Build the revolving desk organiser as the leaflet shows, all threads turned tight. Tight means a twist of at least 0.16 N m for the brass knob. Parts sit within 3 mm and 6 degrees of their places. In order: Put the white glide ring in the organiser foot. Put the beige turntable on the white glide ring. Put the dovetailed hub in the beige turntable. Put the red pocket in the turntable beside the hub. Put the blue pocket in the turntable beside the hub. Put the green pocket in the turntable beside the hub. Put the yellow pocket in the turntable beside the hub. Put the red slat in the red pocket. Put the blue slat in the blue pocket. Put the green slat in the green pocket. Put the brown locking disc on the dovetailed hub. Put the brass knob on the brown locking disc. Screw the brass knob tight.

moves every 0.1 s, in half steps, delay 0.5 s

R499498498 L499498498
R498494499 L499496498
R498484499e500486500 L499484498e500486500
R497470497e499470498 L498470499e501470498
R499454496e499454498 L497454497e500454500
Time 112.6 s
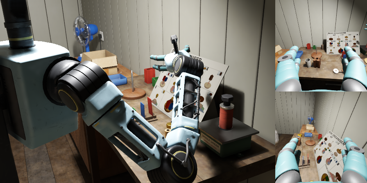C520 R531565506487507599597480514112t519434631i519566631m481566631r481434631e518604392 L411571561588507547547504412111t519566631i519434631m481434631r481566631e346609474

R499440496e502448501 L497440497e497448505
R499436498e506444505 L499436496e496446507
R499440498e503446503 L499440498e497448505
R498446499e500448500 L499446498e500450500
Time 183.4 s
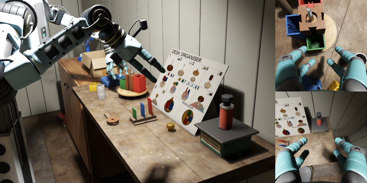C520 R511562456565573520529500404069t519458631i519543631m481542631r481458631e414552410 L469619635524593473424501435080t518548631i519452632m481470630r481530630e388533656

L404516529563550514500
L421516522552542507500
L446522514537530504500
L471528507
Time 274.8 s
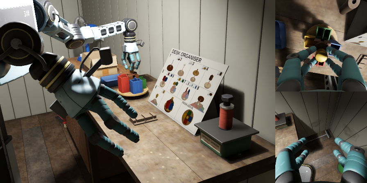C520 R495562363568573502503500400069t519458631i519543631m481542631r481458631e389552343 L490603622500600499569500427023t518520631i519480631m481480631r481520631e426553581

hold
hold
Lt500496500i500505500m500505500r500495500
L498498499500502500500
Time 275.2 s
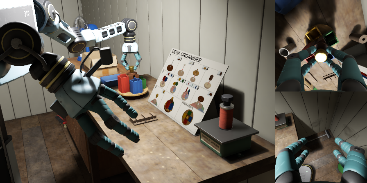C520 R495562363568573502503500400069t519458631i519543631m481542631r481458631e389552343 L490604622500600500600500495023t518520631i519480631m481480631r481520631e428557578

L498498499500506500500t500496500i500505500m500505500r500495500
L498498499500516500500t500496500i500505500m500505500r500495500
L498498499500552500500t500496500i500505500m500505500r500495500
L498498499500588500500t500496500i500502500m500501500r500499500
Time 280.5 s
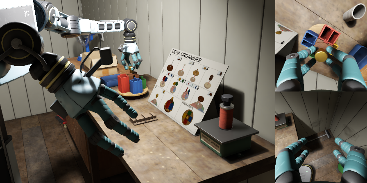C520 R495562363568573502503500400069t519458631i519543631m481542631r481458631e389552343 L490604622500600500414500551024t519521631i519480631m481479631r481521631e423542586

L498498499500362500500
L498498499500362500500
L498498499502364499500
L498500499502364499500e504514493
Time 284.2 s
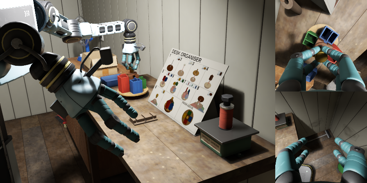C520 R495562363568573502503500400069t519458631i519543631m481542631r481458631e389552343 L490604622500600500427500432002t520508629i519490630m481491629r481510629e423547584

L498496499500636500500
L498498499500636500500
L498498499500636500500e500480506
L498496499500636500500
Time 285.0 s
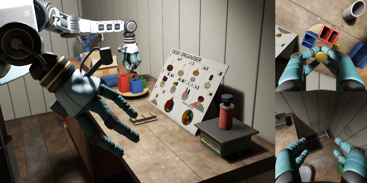C520 R495562363568573502503500400069t519458631i519543631m481542631r481458631e389552343 L490604622500600500439500579002t520508629i519490630m481491629r481510629e422542586

L498498501500628500500
L498498501500590500500
hold
hold
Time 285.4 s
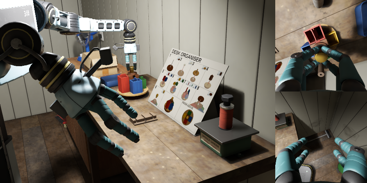C520 R495562363568573502503500400069t519458631i519543631m481542631r481458631e389552343 L490604622500600500507500600002t520508629i519490630m481491629r481510629e422540587

hold
hold
Lt499485492i500527484m500524486r500474485
L498496501500490500500t499491495i500520489m500517491r500482490
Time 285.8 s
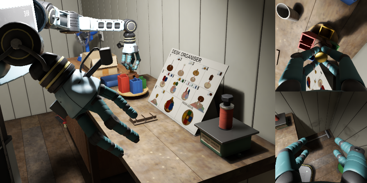C520 R495562363568573502503500400069t519458631i519543631m481542631r481458631e389552343 L490604622500600500568500574002t520508629i519490630m481491629r481510629e423538587

L498496501500448500500t499503500i500504498m500502499r500497498
L498498501500402500500t499511502i500492501m500491502r500509501
L498498501502368499500t499512502i500490501m500489502r500510501e498504499
L498498501502356499500t499512502i500490501m500489502r500511502
L498498499500354500500t499505501i500492501m500492501r500507501
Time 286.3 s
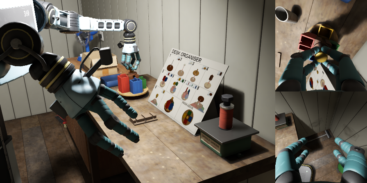C520 R495562363568573502503500400069t519458631i519543631m481542631r481458631e389552343 L490604622500600500569500572002t520508629i519490630m481490629r481510629e423538587

L497498497500354500500t499501500i500498500m500498500r500502500
L497498497500354500500r500499500
L498498499500356500500t500499500i500502500
L498498499500356500500m500501500e501510496
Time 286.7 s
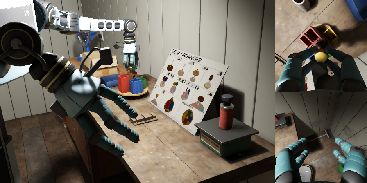C520 R495562363568573502503500400069t519458631i519543631m481542631r481458631e389552343 L490604622500600500519500598019t519518630i519483631m481483631r481517630e423539587

L498500499499354498500m500501500
L498500499500354500500
L498498499500354500500
L498498499500356500500
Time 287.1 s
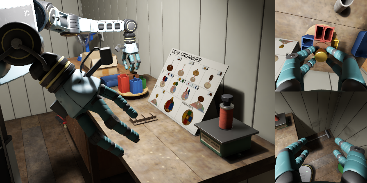C520 R495562363568573502503500400069t519458631i519543631m481542631r481458631e389552343 L490604622500600501436499577026t518521631i519478631m481479631r481521631e422541586

L498498499502356499500
L498498499502354499500
L498498499500354500500e507514494
L498498499500354500500
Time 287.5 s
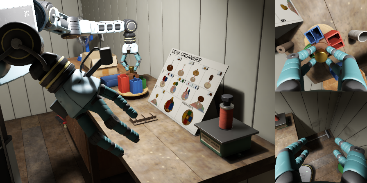C520 R495562363568573502503500400069t519458631i519543631m481542631r481458631e389552343 L490604622499600500401499487024t519521631i519480631m481480631r481520631e423544585

L498500499500356500500
L498498499502356499500
L498500499502356499500
L498498501502354499500
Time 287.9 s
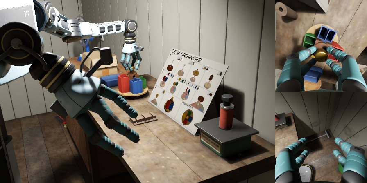C520 R495562363568573502503500400069t519458631i519543631m481542631r481458631e389552343 L490604622499600500438500421024t519521631i519480631m481480631r481520631e424547584

L498498499500354500500e509518489
L499498498500354500500
L498498499500364500500
L498500499500404500500
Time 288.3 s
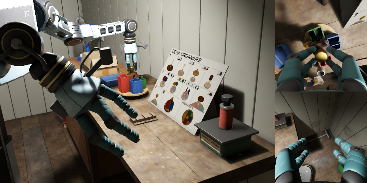C520 R495562363568573502503500400069t519458631i519543631m481542631r481458631e389552343 L490604622499600500522500402024t519521631i519480631m481480631r481520631e425550583

hold
hold
hold
hold
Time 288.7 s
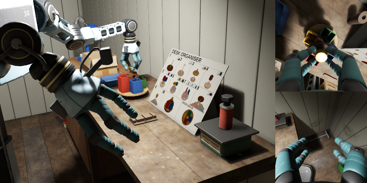C520 R495562363568573502503500400069t519458631i519543631m481542631r481458631e389552343 L490604622500600499589500455024t519521631i519480631m481480631r481520631e426554581

Lt500495500i500505500m500505500r500495500
hold
L498498499502504499500i500505500
L498498499502516499500t500495500i500505500m500505500r500495500
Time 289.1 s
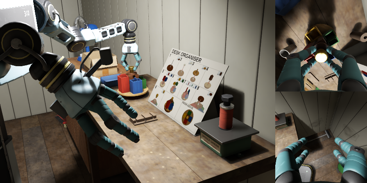C520 R495562363568573502503500400069t519458631i519543631m481542631r481458631e389552343 L490604622500600499599500485024t519521631i519480631m481480631r481520631e427556579

L498498499500550500500t500495500i500505500m500505500r500495500
L498498499500588500500i500505500m500505500r500498500
L498498499500614500500t500497498i500507497m500506497r500494497
L498500499500622500500t500490495i500518491m500517492r500482491
L498500501500624500500t500484491i500528483m500526485r500472484
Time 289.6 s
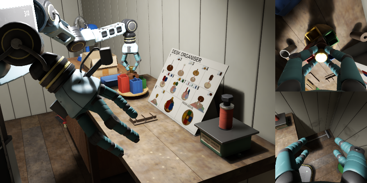C520 R495562363568573502503500400069t519458631i519543631m481542631r481458631e389552343 L490604622500600500598500482014t519515631i519485631m481485631r481515631e427556579

L498498499500626500500t500483491i500528483m500527484r500472484e494474516
L498496499500626500500r500472484
L499496498500626500500m500526484
L499496498500626500500i500526484
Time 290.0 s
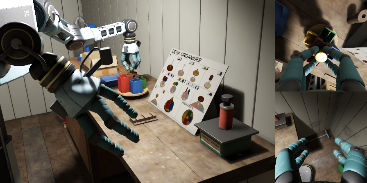C520 R495562363568573502503500400069t519458631i519543631m481542631r481458631e389552343 L490604622500600500571500429007t519512630i519488631m481488630r481513630e426553581

L498496499500626500500
L497496497498626501500
L497496497498626501500
L497496497498626499500
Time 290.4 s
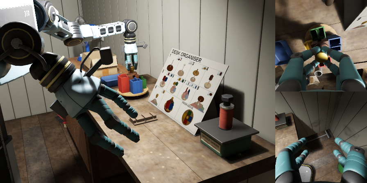C520 R495562363568573502503500400069t519458631i519543631m481542631r481458631e389552343 L490605622499600500511500401001t520507628i519490630m481490630r481512630e425550583

L498496499499626498500
L498498499500626500500
L496498499500622500500
L496498499500602500500
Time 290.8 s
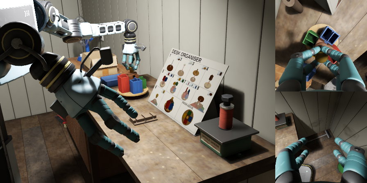C520 R495562363568573502503500400069t519458631i519543631m481542631r481458631e389552343 L490605622499600500432500427000t520507628i519490630m481490629r481512630e424547584

L496500499500582500500
L496500499500568500500
L496502499500562500500
L496502501500560500500
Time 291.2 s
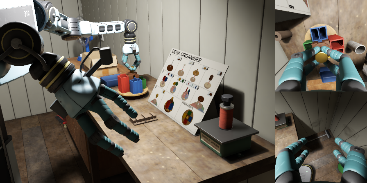C520 R495562363568573502503500400069t519458631i519543631m481542631r481458631e389552343 L490605622500600501400500495000t520507628i519490630m481490629r481512630e423544585

L496502501500560500500e501488504
L496502501500560500500
L496502501500560500500
L496502501498560501500
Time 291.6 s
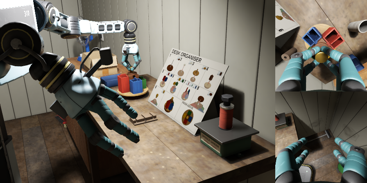C520 R495562363568573502503500400069t519458631i519543631m481542631r481458631e389552343 L490605622500600501407500536000t520507627i519490630m481490629r481512630e423543586

L496502501498560501500
L496502501500560500500
L496502501500560500500
L498500501501560502500
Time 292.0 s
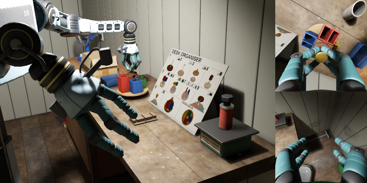C520 R495562362568573502503500400069t519458631i519543631m481542631r481458631e389552343 L490605622500600501426500567000t520507627i519490630m481490629r481512630e422542586

L498500501501560502500
L498502501500558500500
L496502501500558500500
L498500501500560500500
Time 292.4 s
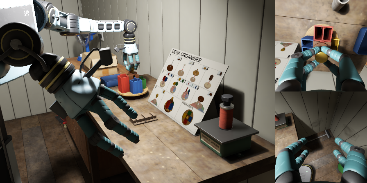C520 R495562362568573503503500400069t519458631i519543631m481542631r481458631e389552343 L490605622501600500460500592000t520507627i519490630m481490629r481512630e422541587

L499500502500560500500
L499500502500560500500
L499500502500560500500
L498500501500560500500
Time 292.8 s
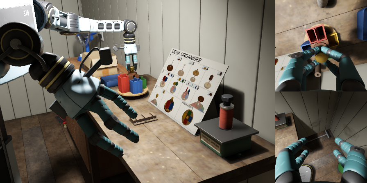C520 R495562363568573503503500400069t519458631i519543631m481542631r481458631e389552343 L490605622501600500495500600000t520507627i519490630m481490629r481512630e422540587

L498500501500560500500
L498500501500560500500
L498500501500556500500
L498500501500540500500
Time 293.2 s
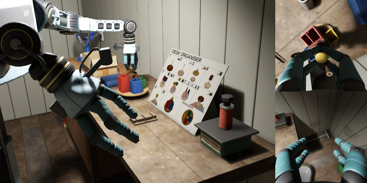C520 R495562362568573502503500400069t519458631i519543631m481542631r481458631e389552343 L490605622501600500527500596000t520507627i519490630m481490629r481512630e422539587

L501500502
Lt497489495i500527484r500472484
L498500501500496500500
hold
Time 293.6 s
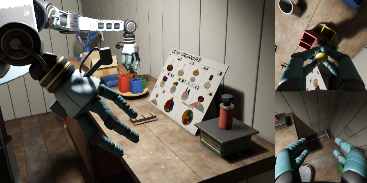C520 R495562363568573502503500400069t519458631i519543631m481542631r481458631e389552343 L490605622501600499560500580000t521506627i519490630m481491629r481512630e422539587

hold
Lt497488494i500528484m500524486r500471484
hold
hold
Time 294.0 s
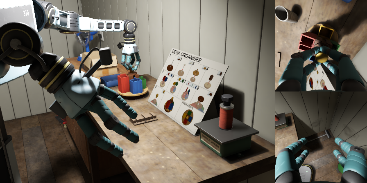C520 R495562362568573502503500400069t519458631i519543631m481542631r481458631e389552343 L490605621500600499569500572000t521505627i519490630m481493629r481511630e423539587

Lt497489494i500527484r500472484
Lt497490495i500526486m500522487r500474486
Li500524487m500521488r500475487
Lt497491496i500523488m500520489r500476488
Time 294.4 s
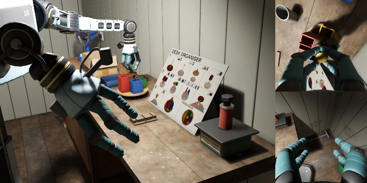C520 R495562363568573502503500400069t519458631i519543631m481542631r481458631e389552343 L490605621500600500568500573000t521505627i519491630m481493629r481511630e423539587

Lm500519489r500477488
L498502501500502500500t497492496i500522488
L498504501500504500500i500522489m500518490r500478489
L498504501500508500500t497493497i500521490m500517491
